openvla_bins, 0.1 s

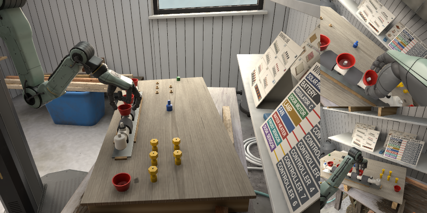R -143 -4 1001, 7 89 44, 100 -7 -1, 58, tips 19 15 148, 31 92 150, 8 92 150, -14 50 71. Base. Camera 1264, -7 -90 -44

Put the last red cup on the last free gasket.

128 130 116 128 128 128 163 128 126 128 128 131 128 128 131 128 129 127 129 128 128 128
